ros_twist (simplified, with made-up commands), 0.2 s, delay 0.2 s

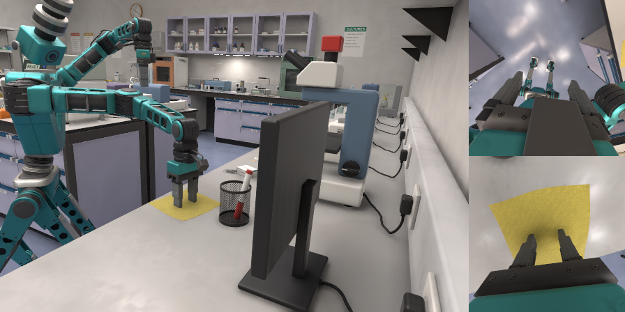R 498 -486 13, 0 0 -100, -85 -53 0, 44. L 409 -11 317, 0 0 -100, 0 -100 0, 94. Camera 363 -1320 388, 31 91 -27, 95 -30 5

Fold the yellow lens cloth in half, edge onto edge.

right_twist: {linear: {x: 0.000, y: 0.000, z: 0.000}, angular: {x: -0.01, y: -0.01, z: 0.00}}
right_gripper: {position: 0.036}
left_twist: {linear: {x: 0.000, y: 0.000, z: 0.000}, angular: {x: 0.00, y: 0.00, z: 0.00}}
left_gripper: {position: 0.094}
